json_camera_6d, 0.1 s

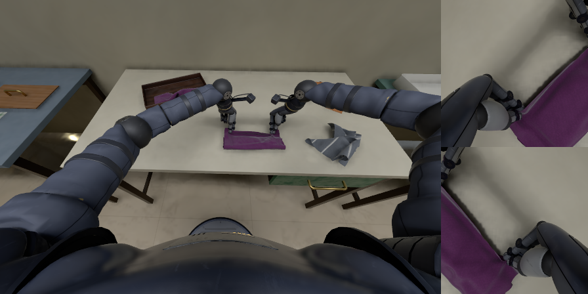R 251 -74 690, -1 86 51, -26 -49 83, 0, tips 16 46 124, 25 50 126, 6 51 126, -10 43 56, -22 42 51. L 48 -78 691, 0 86 50, -28 48 -83, 0, tips 14 -44 124, 25 -50 126, 7 -51 127, -10 -43 56, -22 -42 51. Base. Head 0 57. Camera 1404, 0 -54 -84
{"right": {"position": [0.251, -0.074, 0.690], "rotation": [-0.966, 0.124, -0.229, -0.260, -0.494, 0.830], "gripper": 0.000, "thumb": [0.016, 0.046, 0.124], "index": [0.025, 0.050, 0.126], "middle": [0.006, 0.051, 0.126], "ring": [-0.010, 0.043, 0.056], "little": [-0.022, 0.042, 0.051]}, "left": {"position": [0.048, -0.078, 0.691], "rotation": [0.960, 0.143, -0.239, -0.278, 0.484, -0.830], "gripper": 0.000, "thumb": [0.014, -0.044, 0.124], "index": [0.025, -0.050, 0.126], "middle": [0.007, -0.051, 0.127], "ring": [-0.010, -0.043, 0.056], "little": [-0.022, -0.042, 0.051]}, "base": [0.000, 0.000, 0.000], "head": [0.000, 1.001]}

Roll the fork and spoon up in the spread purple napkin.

{"right": {"position": [0.251, -0.076, 0.691], "rotation": [-0.965, 0.124, -0.229, -0.260, -0.493, 0.830], "gripper": 0.000, "thumb": [0.018, 0.073, 0.111], "index": [0.019, 0.034, 0.119], "middle": [0.005, 0.036, 0.117], "ring": [-0.010, 0.043, 0.056], "little": [-0.022, 0.042, 0.051]}, "left": {"position": [0.048, -0.079, 0.692], "rotation": [0.960, 0.143, -0.239, -0.279, 0.484, -0.830], "gripper": 0.000, "thumb": [0.019, -0.073, 0.110], "index": [0.019, -0.035, 0.119], "middle": [0.005, -0.034, 0.116], "ring": [-0.010, -0.043, 0.056], "little": [-0.022, -0.041, 0.051]}, "base": [0.000, 0.000, 0.000], "head": [0.000, 1.000]}
